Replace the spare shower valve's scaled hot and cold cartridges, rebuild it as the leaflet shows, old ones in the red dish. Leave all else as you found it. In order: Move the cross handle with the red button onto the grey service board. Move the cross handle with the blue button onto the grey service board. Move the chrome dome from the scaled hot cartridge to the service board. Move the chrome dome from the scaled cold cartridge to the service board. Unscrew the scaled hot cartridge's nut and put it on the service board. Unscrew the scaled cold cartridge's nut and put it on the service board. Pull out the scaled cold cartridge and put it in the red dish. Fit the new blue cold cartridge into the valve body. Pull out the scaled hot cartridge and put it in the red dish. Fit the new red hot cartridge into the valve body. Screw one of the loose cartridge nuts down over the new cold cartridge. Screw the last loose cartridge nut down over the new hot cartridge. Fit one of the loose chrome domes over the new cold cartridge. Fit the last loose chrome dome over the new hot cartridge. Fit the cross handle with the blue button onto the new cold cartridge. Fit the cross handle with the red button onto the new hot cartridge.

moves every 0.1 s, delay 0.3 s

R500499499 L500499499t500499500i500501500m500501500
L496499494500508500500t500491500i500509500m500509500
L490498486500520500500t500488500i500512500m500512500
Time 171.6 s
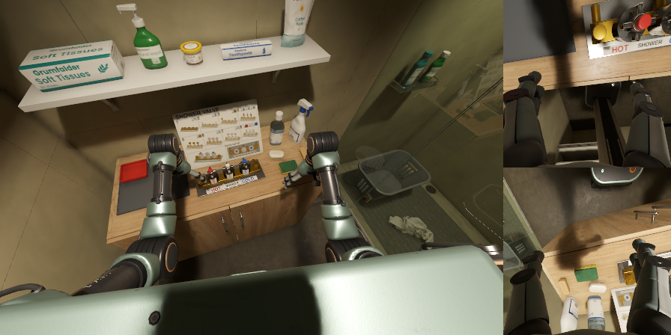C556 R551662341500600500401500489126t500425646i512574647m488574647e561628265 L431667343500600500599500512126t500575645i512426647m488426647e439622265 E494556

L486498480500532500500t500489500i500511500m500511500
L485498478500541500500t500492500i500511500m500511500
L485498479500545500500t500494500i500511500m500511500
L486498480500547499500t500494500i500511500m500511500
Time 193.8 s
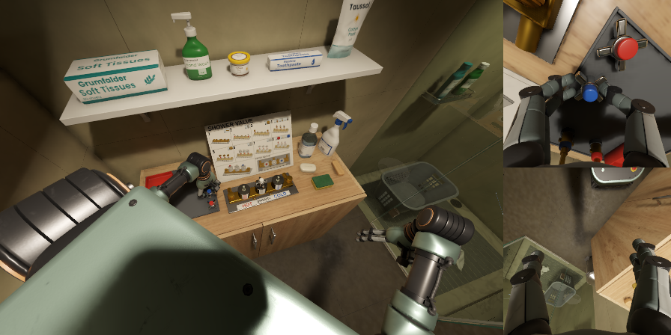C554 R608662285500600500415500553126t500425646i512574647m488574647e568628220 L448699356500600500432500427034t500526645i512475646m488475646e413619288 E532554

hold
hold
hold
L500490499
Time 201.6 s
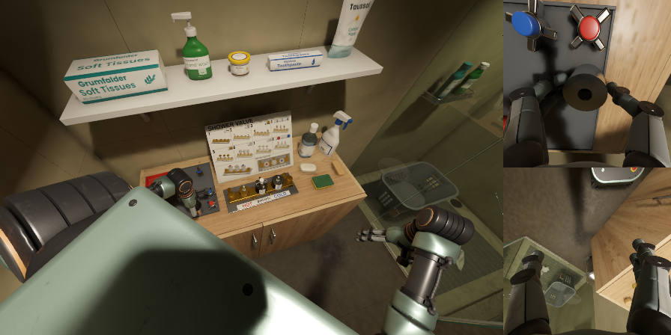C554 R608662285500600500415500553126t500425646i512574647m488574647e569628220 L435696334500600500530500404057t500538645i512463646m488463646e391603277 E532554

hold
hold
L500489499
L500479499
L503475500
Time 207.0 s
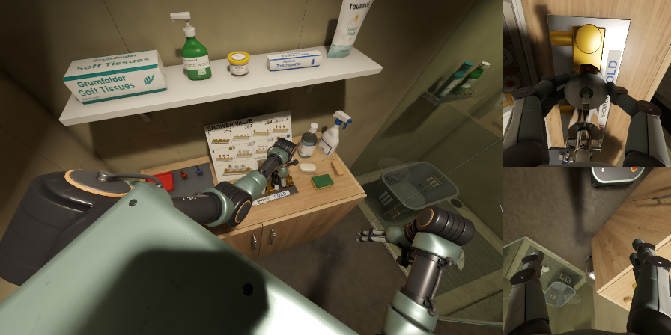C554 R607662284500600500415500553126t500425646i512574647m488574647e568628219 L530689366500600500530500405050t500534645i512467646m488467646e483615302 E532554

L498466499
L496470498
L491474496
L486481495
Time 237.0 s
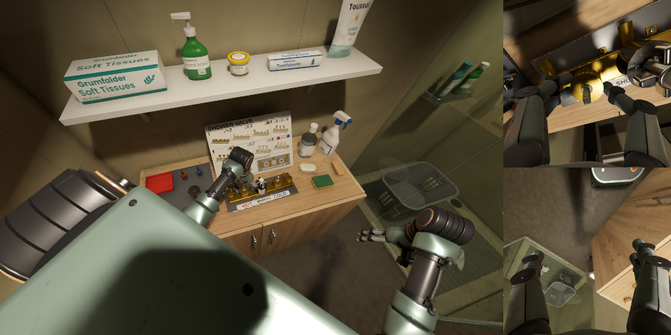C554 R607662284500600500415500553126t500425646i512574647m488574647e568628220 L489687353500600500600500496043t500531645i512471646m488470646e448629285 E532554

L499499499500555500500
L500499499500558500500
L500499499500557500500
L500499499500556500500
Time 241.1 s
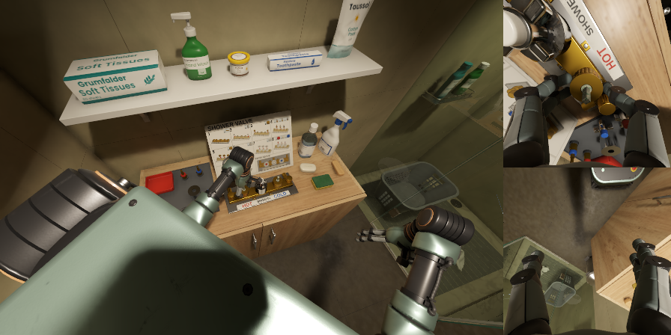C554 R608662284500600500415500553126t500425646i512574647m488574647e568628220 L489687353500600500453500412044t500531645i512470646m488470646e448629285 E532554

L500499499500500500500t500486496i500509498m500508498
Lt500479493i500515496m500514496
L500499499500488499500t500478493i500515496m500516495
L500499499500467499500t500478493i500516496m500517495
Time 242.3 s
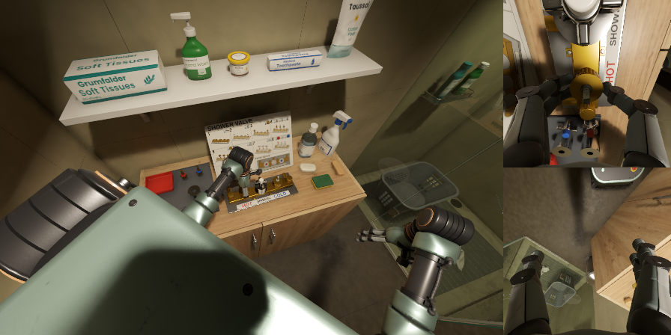C554 R607662284500600500415500553126t500425646i512574647m488574647e568628220 L489687353500600500541500409039t500529645i512473646m488472646e448629285 E532554

L499496499500446500500
L499494499500447500500
L499494499500459500500
L499496498500479500500
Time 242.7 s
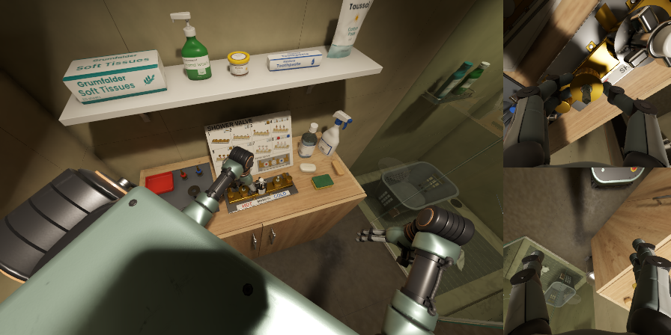C554 R607662284500600500415500553126t500425646i512574647m488574647e568628219 L489687353500600500591500458039t500529645i512473646m488472646e448629285 E532554

hold
hold
hold
L500490500500500500500
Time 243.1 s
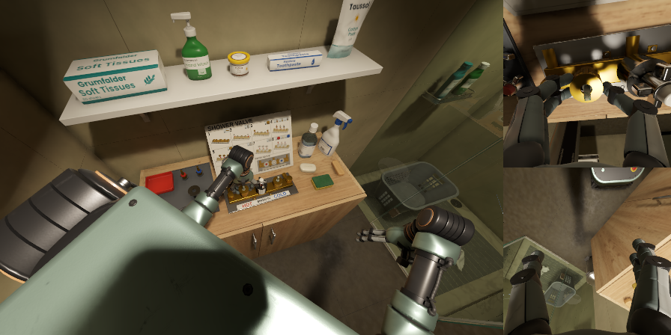C554 R607662284500600500415500553126t500425646i512574647m488574647e568628220 L489686353500600500599500513039t500529645i512473646m488472646e448629285 E532554

L499480499
L499473499
L498471498
L492475497500501500500
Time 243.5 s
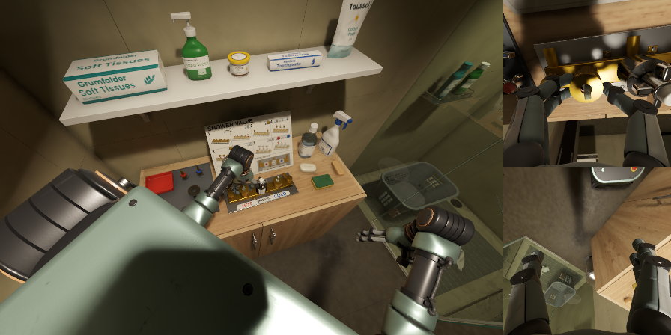C554 R608662284500600500415500553126t500425646i512574647m488574647e568628219 L489685353500600500599500514039t500529645i512473646m488472646e448629285 E532554

L485483495500502500500
L478492494500503500500
L473498494500504500500
L470503499500505500500
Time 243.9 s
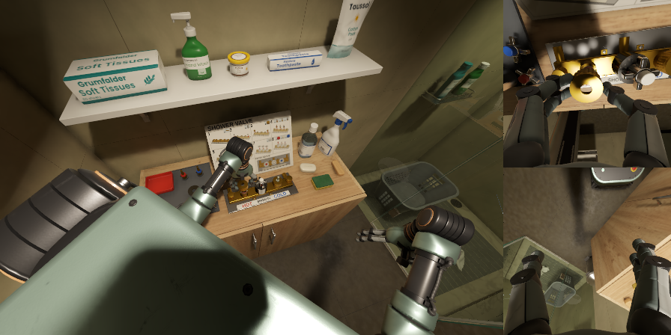C554 R607662284500600500415500553126t500425646i512574647m488574647e568628220 L488674353500600500599500513039t500529645i512473646m488472646e445629286 E532554

L468507505499506500500
L463512511499508500500
L458516515500511500500
L457518518500512500500
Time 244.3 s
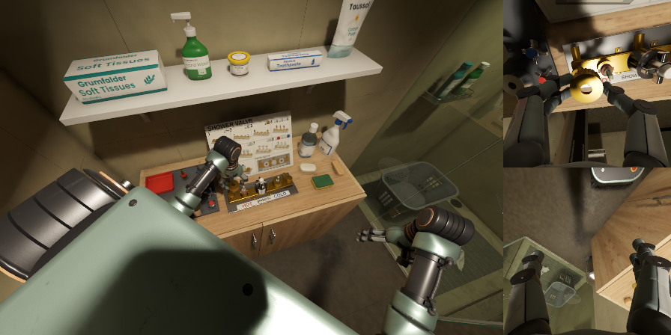C554 R608662284500600500415500553126t500425646i512574647m488574647e568628220 L476673352500600500600500506039t500529645i512473646m488472646e428625288 E532554

L456519520500512500500
L455519522501511500500
L457518521501509500500
L462518518501506500500
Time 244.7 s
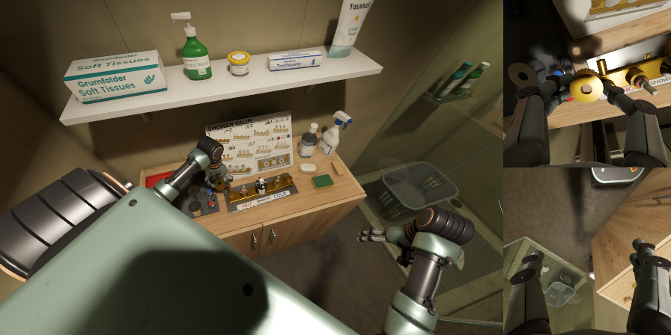C554 R608662284500600500415500553126t500425646i512574647m488574647e568628219 L460680358500600499600500493039t500529645i512473646m488472646e416619291 E532554

L470518514501504500500
L481519509
L491518503
L497516500
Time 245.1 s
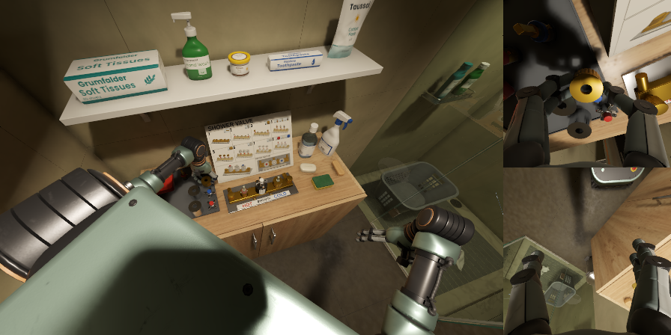C554 R608662284500600500415500553126t500425646i512574647m488574647e569628219 L442688367500600499598500479039t500529645i512473646m488472646e409613296 E532554

L499512499t500484496i500511498m500513497
L500506498t500494499i500504499m500505499
Lt500501500i500499500m500499500
Lt500502500i500498500m500498500
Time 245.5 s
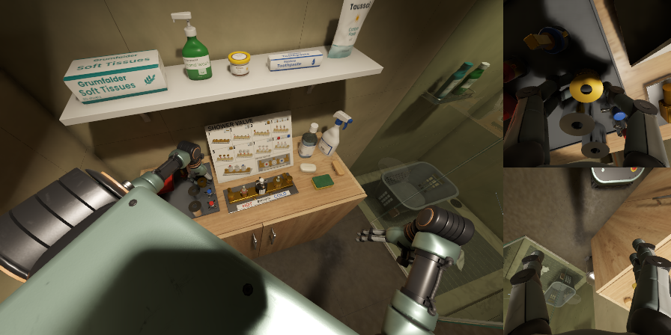C554 R608662284500600500415500553126t500425646i512574647m488574647e568628219 L437697370500600500597500478039t500529645i512473646m488472646e412614298 E532554

Lt500503500i500497500m500497500
Lt500504500i500496500m500496500
L500499499t500504500i500496500m500496500
hold
Lt500502500i500498500m500498500
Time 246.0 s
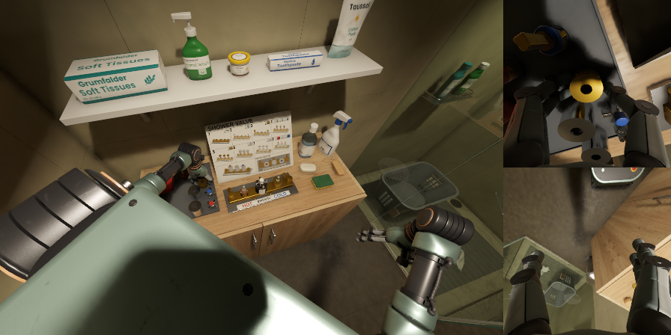C554 R608662284500600500415500553126t500425646i512574647m488574647e568628220 L437699370500600500597500478045t500532645i512470646m488470646e413615298 E532554

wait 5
L501498499
hold
hold
hold
L501489499
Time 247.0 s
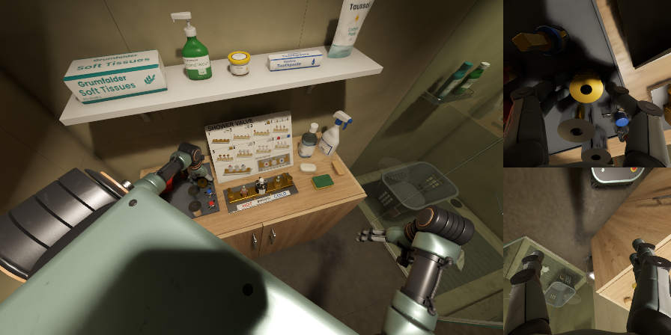C554 R608662284500600500415500553126t500425646i512574647m488574647e568628220 L437699370500600500597500478053t500536645i512466646m488466646e413615298 E532554

L501480498
L505477495
L512478492500501500500
L523478487500508500500
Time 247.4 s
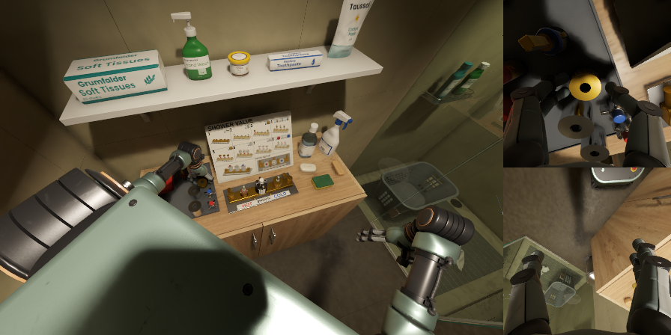C554 R608662284500600500415500553126t500425646i512574647m488574647e568628219 L437696370500600500597500478053t500536645i512466646m488466646e412614297 E532554

L534476482500517500500
L541477478499526500500
L544477477499533500500
L545477477500538500500
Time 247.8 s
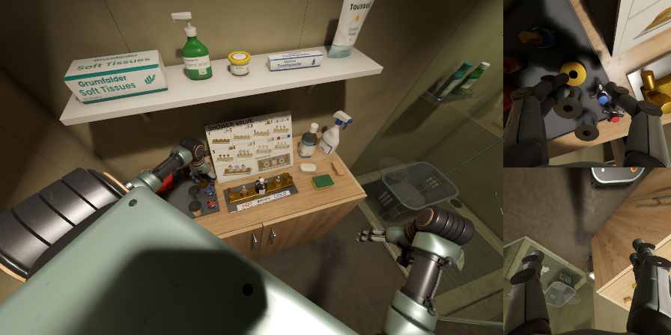C554 R608662284500600500415500553126t500425646i512574647m488574647e569628220 L447685365500600501594500466053t500536645i512466646m488466646e410614295 E532554

L541480480500537500500
L538483483500536500500
L536485488500535500500
L534488492499533500500
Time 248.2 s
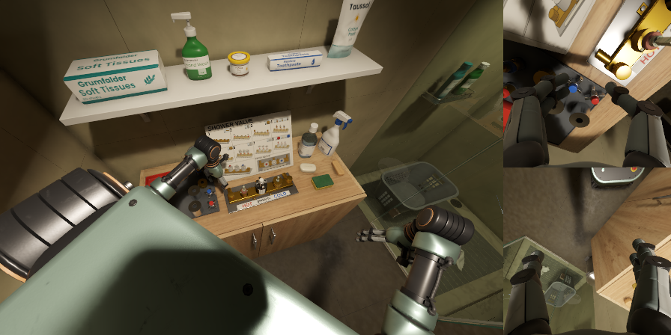C554 R608662284500600500415500553126t500425646i512574647m488574647e568628220 L465676356500600500564500423053t500536645i512466646m488466646e419621290 E532554

L534491496499532500500
L535493500500532500500
L536494503500533500500
L540496507500536500500
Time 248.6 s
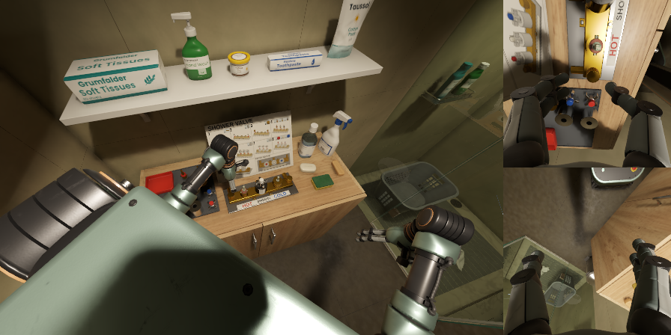C554 R608662285500600500415500553126t500425646i512574647m488574647e568628220 L478672353500600500525500403053t500536645i512466646m488466646e431626288 E532554

L543498510500538500500
L548498513501539500500
L551498515501539500500
L551499516500535500500
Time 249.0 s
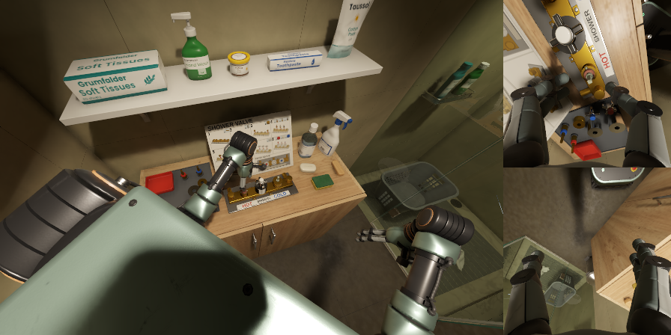C554 R608662284500600500415500553126t500425646i512574647m488574647e568628220 L495670355500600499474499403053t500536645i512466646m488466646e450628289 E532554

L550499516500529499500
L542501513501518499500
L533504509501508499500
L521508506
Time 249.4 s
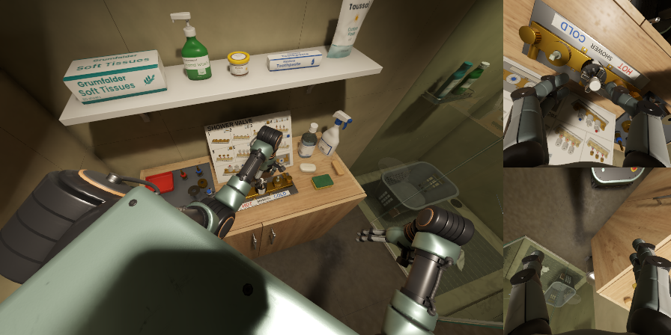C554 R607662284500600500415500553126t500425646i512574647m488574647e568628219 L519670363499600499425499434053t500536645i512466646m488466646e476621297 E532554

L512511504
L505508501
hold
hold
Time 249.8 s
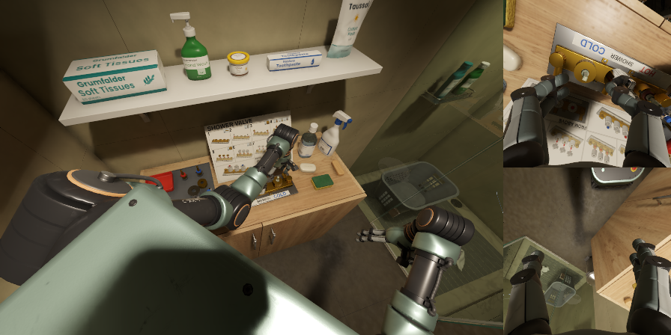C554 R607662284500600500415500553126t500425646i512574647m488574647e568628219 L530674366500600500420500440053t500536645i512466646m488466646e483616301 E532554

L499499499500501500500
hold
hold
hold
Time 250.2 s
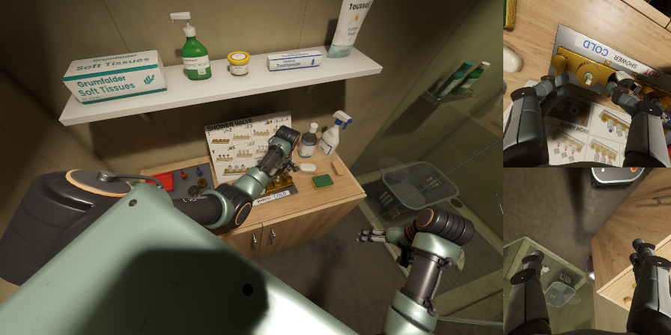C554 R607662284500600500415500553126t500425646i512574647m488574647e568628219 L530674366500600500420500440053t500536645i512466646m488466646e484615301 E532554

hold
L498499499
hold
L498499499
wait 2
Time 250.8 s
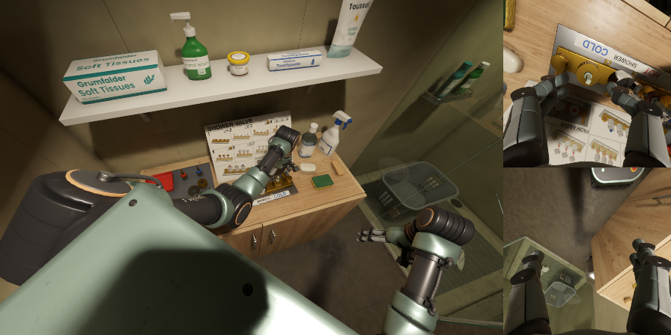C554 R607662284500600500415500553126t500425646i512574647m488574647e568628219 L530675366500600500420500440053t500536645i512466646m488466646e484615301 E532554

hold
L499508499
L499518499
L499524499
L499523500
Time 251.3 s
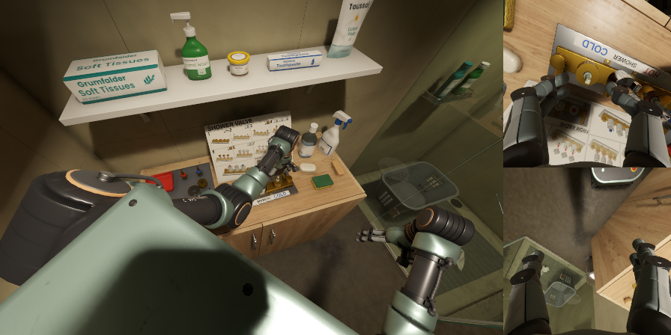C554 R607662284500600500415500553126t500425646i512574647m488574647e568628219 L530675366500600500420500440053t500536645i512466646m488466646e483616301 E532554

L499519499
L499514499
L499506499
hold
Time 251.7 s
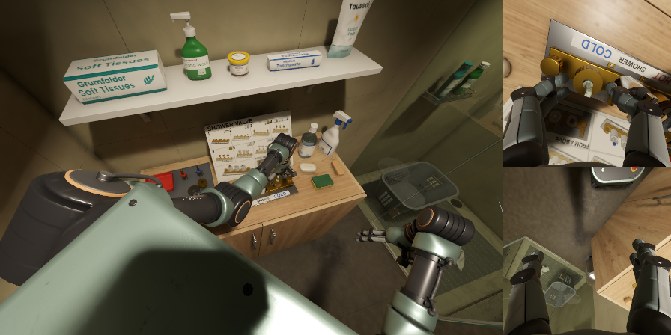C554 R607662284500600500415500553126t500425646i512574647m488574647e568628219 L530685366500600500420499440053t500536645i512466646m488466646e483615302 E532554

hold
Lt500496500i500504500m500504500
Lt500493500i500506500m500506500
Lt500494499i500504500m500504500
Lt500498500
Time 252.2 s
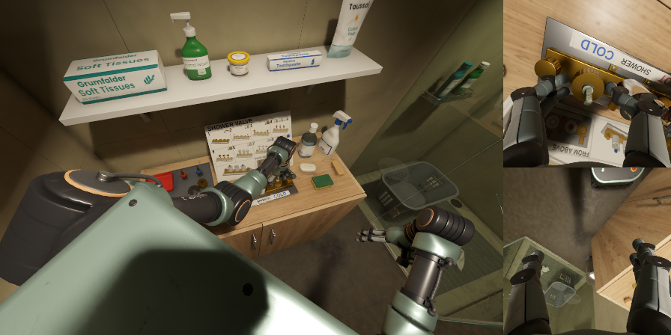C554 R607662284500600500415500553126t500425646i512574647m488574647e568628219 L530688366500600500420500440053t500536645i512466646m488466646e483615303 E532554

Lt500501500i500504500m500504500
hold
Li500504500m500504500
Lt500494499
Lt500485497i500508498m500508498
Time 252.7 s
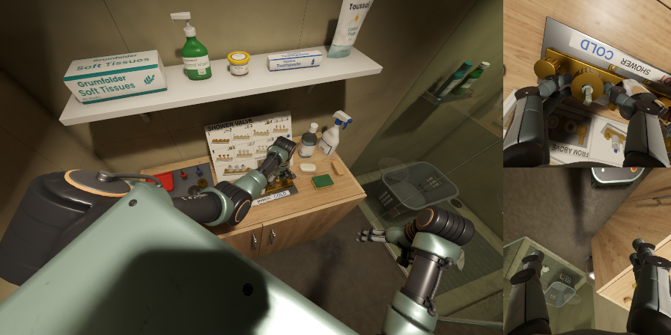C554 R607662284500600500415500553126t500425646i512574647m488574647e568628219 L530688366500600500420500440043t500532645i512471646m488472646e483615303 E532554

Lt500477493i500514496m500514496
Li500515495m500515495
Lt500478493i500517495m500517495
hold
hold
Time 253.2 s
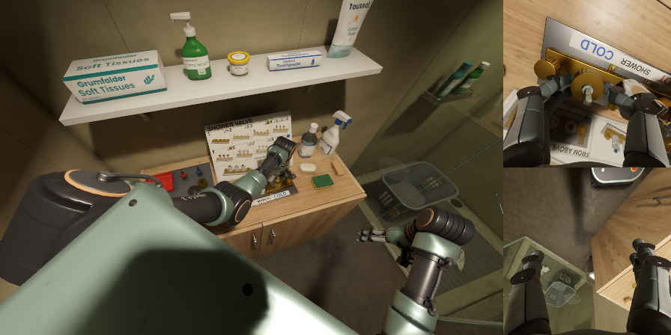C554 R607662284500600500415500553126t500425646i512574647m488574647e568628219 L530688366500600500420500440039t500530645i512473646m488474646e483615303 E532554

L500499499500476500500
L500499499500452500500
L500499499500443500500
L500499499500443500500
L500499500500442500500
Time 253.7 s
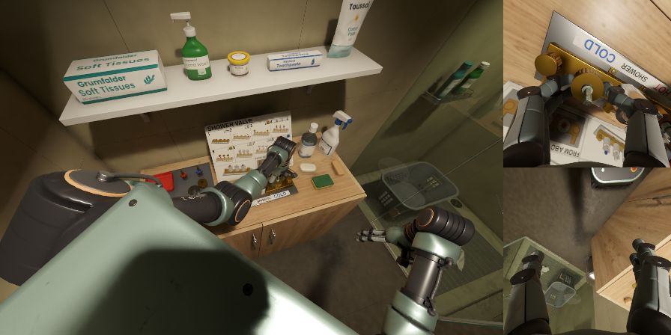C554 R607662284500600500415500553126t500425646i512574647m488574647e568628219 L530688366500600500436500423038t500529645i512473646m488474646e483615303 E532554

L500499500500442500500
L500499499500442500500
L500499499500442500500t500479494i500516496m500516496
L500499500500443500500t500490498i500508499m500508499
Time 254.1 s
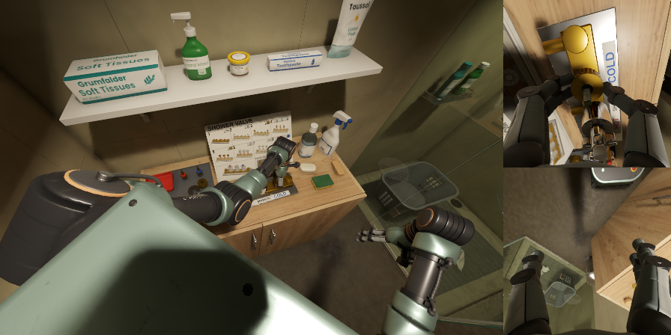C554 R607662284500600500415500553126t500425646i512574647m488574647e568628219 L530688366500600500514500401038t500529645i512474646m488474646e484615303 E532554

L500499500500442500500t500501500i500500501m500501500
L500499500500456500500t500502500i500499500m500499500
L500499499500477500500t500502500i500499500m500499500
L499499499500506500500i500499499
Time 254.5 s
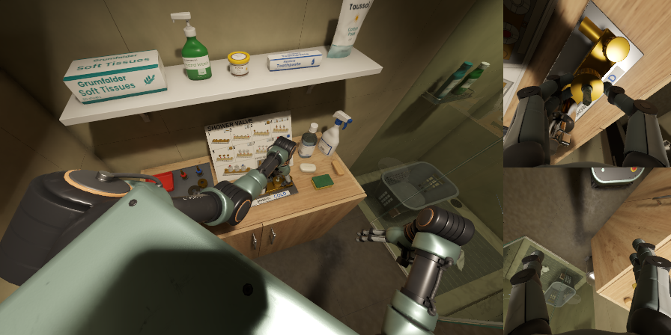C554 R607662284500600500415500553126t500425646i512574647m488574647e568628220 L530688366500600500584500446040t500530645i512473646m488473646e484615303 E532554

L499499498500535500500
L499499498500551500500m500501499
L499499499500557500500t500499500
L499499499500557499500
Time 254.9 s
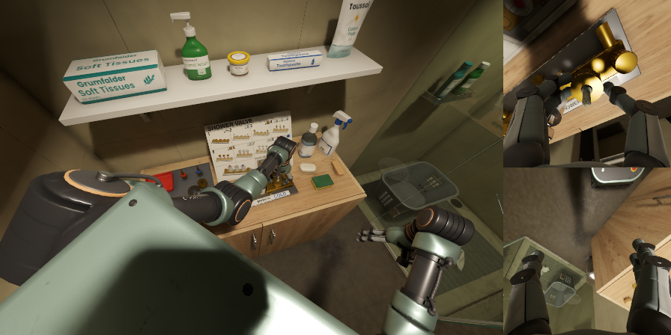C554 R607662284500600500415500553126t500425646i512574647m488574647e568628219 L530688366500600500592500461044t500532645i512471646m488471647e483615303 E532554

L499499499500557499500
L499499499501558500500
L498499499501557500500
L498499499500557500500
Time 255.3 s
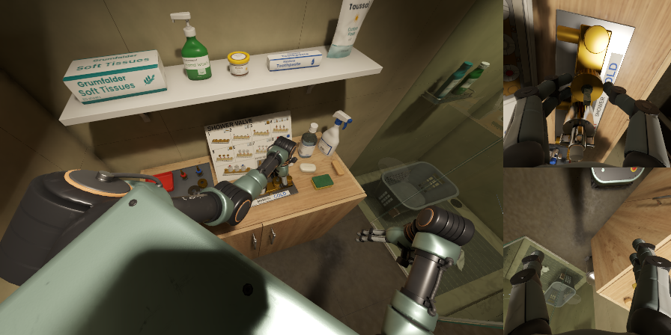C554 R607662284500600500415500553126t500425646i512574647m488574647e568628219 L530688366500600500532500405044t500532645i512471646m488471646e483615303 E532554

L498499499500557500500t500498499
L499499499500553500500t500496500i500503501m500503501
L499499499500534500500t500500501i500504501m500499501
Lt500498500i500502500m500501500
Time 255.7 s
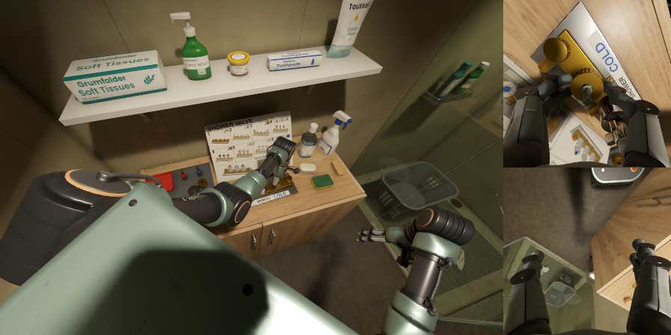C554 R607662284500600500415500553126t500425646i512574647m488574647e568628219 L529688366500600500450500413044t500532645i512471646m488471646e483615302 E532554

L499499499500502500500t500489497i500508498m500508498
Lt500481494i500513496m500514496
Lt500479493i500516495m500515496
L499498499500496500500t500478493i500517495m500517496
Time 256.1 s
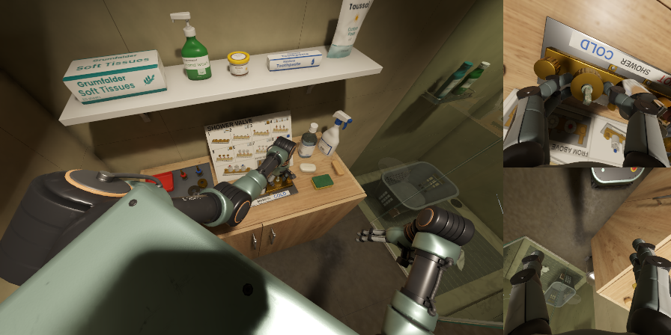C554 R607662284500600500415500553126t500425646i512574647m488574647e568628219 L529688366500600500420500440042t500531646i512471647m488472646e483615302 E532554

L499498499500476500500
L499498499500455500500
L499498499500444500500
L499498499500443500500
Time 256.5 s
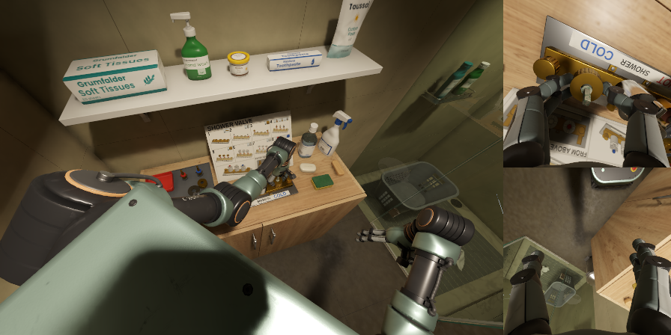C554 R607662284500600500415500553126t500425646i512574647m488574647e568628219 L529688366500600500429500430038t500528645i512473646m488473646e483615302 E532554

L499498500500442500500
L499498500500443500500
L499498500500443500500
L499498499500442500500t500480494m500515496
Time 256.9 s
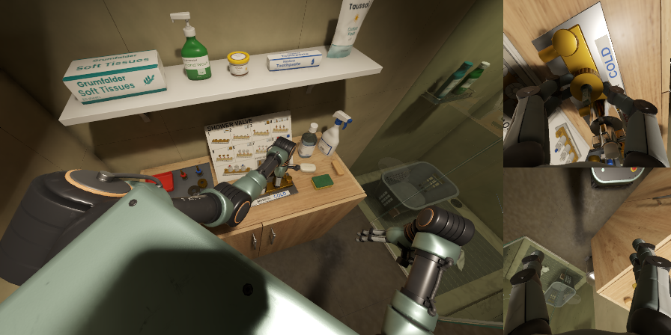C554 R607662284500600500415500553126t500425646i512574647m488574647e568628219 L529688366500600500494500400038t500528645i512473646m488473646e483615302 E532554

L499498499500443500500t500490497i500508498m500507498
L499499499500443500500t500501500i500499500m500500501
L498499499500456500500t500501500i500498500m500498500
L499499499500477500500t500502500i500498500m500498500
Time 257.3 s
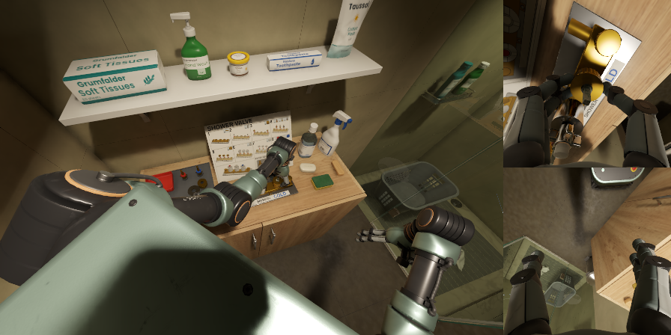C554 R607662284500600500415500553126t500425646i512574647m488574647e568628219 L529688366500600500571500430038t500529645i512473646m488473646e483615302 E532554

L499499499500506500500
L499499499500535500500i500499500
L499499499500551500500
L499499499500558499500t500499500
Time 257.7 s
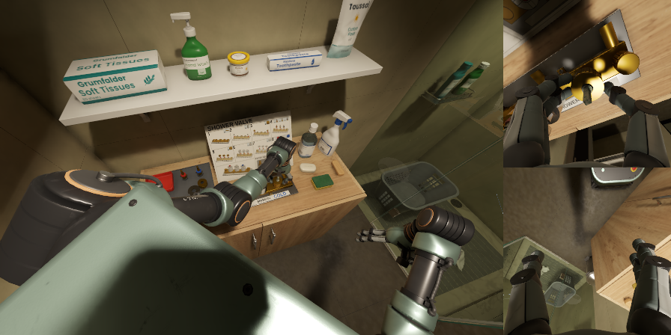C554 R607662284500600500415500553126t500425646i512574647m488574647e568628219 L530688366500600500596500472044t500532645i512470646m488471647e483615303 E532554

L499499499500558499500
L499499499500558500500m500499500
L499499499500558500500
L499499499500557500500m500499500
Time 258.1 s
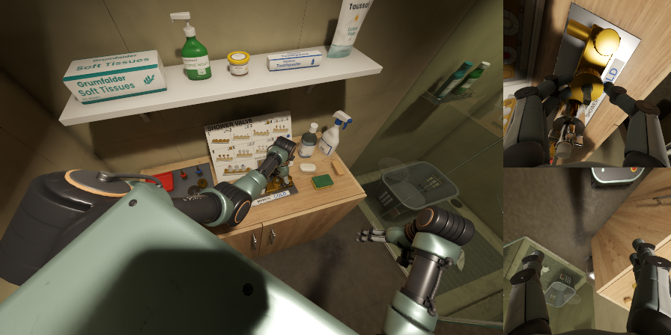C554 R607662284500600500415500553126t500425646i512574647m488574647e568628219 L529688366500600500552500415044t500532645i512470646m488471647e483615302 E532554

L499499499500556500500
L499498499500558500500
L499498499500555500500t500496500i500504500m500504500
L499499499500534499500t500500501m500505500
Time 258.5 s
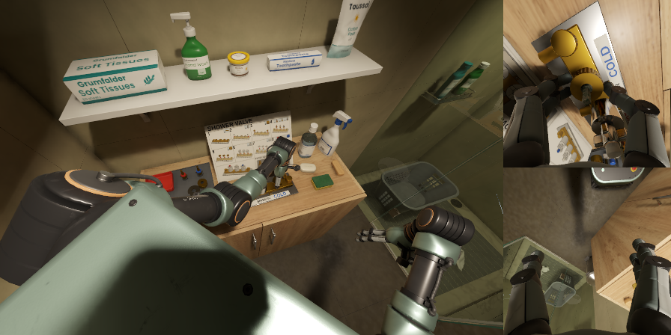C554 R607662284500600500415500553126t500425646i512574647m488574647e568628219 L529688366500600500461500408045t500532645i512470646m488470647e483615302 E532554

Lt500501500i500499500m500505500
L499499499500502500500t500492498i500504499m500505499
Lt500483495i500511497m500511497
Lt500477493i500517496m500516495
